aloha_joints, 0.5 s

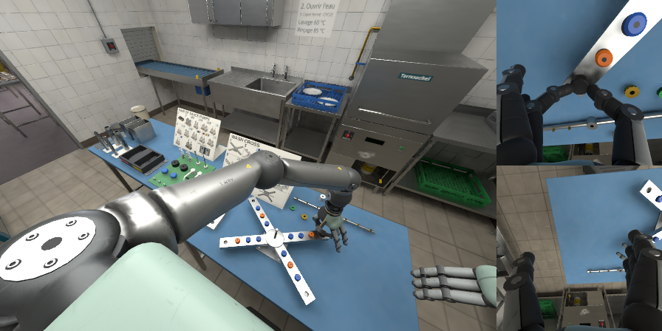R joints 139 62 -133 131 -78 17 63, 397 -324 335, 0 0 -100, 0 100 0, 126, tips 0 -75 145, 23 74 147, 0 74 147, -23 74 147. L joints 77 -8 -104 48 -69 4 34, 567 -78 91, -4 -10 -99, 38 92 -11, 18, tips 0 20 144, 23 -79 145, 0 -16 144, -23 -81 144. Torso joints 914. Base. Head 30 43. Camera 126 40 786, 63 37 -69, 50 -86 0
[1.350, -0.135, -1.819, 0.831, -1.199, 0.069, 0.597, 0.14, 0.000, 0.020, 0.144, 0.023, -0.079, 0.145, 0.000, -0.016, 0.144, -0.023, -0.081, 0.144, 2.429, 1.087, -2.329, 2.294, -1.357, 0.292, 1.091, 1.00, 0.000, -0.075, 0.145, 0.023, 0.074, 0.147, 0.000, 0.074, 0.147, -0.023, 0.074, 0.147, 0.914, 0.000, 0.000, 0.000, 0.528, 0.757]

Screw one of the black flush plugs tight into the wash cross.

[1.422, 0.004, -1.776, 1.074, -1.245, 0.043, 0.737, 0.30, 0.000, 0.029, 0.145, 0.023, -0.098, 0.133, 0.000, -0.027, 0.146, -0.023, -0.099, 0.132, 2.425, 1.083, -2.328, 2.299, -1.353, 0.287, 1.100, 1.00, 0.000, -0.075, 0.145, 0.023, 0.074, 0.147, 0.000, 0.074, 0.147, -0.023, 0.074, 0.147, 0.916, 0.000, 0.000, 0.000, 0.528, 0.757]
